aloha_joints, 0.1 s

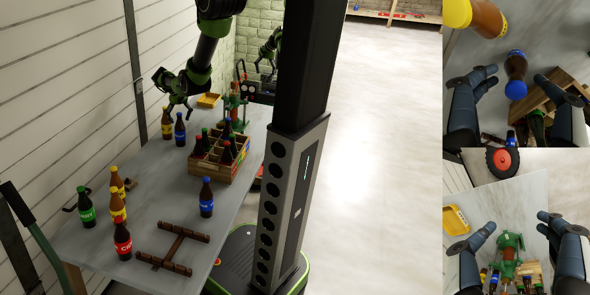R joints 52 15 82 36 -80 113, 446 -580 243, 0 0 -100, -97 -24 0, 68, tips 0 -43 145, 12 42 147, -12 42 147. L joints -17 22 56 38 -91 70, 523 14 153, 0 0 -100, -54 -84 0, 59, tips 0 38 145, 12 -37 147, -12 -38 147. Torso joints 837. Base. Camera -654 1039 1040, 54 -62 -56, -74 -67 2
[-0.297, 0.382, 0.979, 0.667, -1.582, 1.229, 0.47, 0.000, 0.038, 0.145, 0.012, -0.037, 0.147, -0.012, -0.038, 0.147, 0.902, 0.259, 1.427, 0.634, -1.391, 1.979, 0.54, 0.000, -0.043, 0.145, 0.012, 0.042, 0.147, -0.012, 0.042, 0.147, 0.837, 0.000, 0.000, 0.000]

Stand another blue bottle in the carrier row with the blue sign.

[-0.295, 0.460, 0.706, 0.678, -1.430, 1.093, 0.39, 0.000, 0.033, 0.145, 0.012, -0.032, 0.147, -0.012, -0.033, 0.147, 0.903, 0.258, 1.428, 0.635, -1.392, 1.979, 0.54, 0.000, -0.043, 0.145, 0.012, 0.042, 0.147, -0.012, 0.042, 0.147, 0.837, 0.000, 0.000, 0.000]
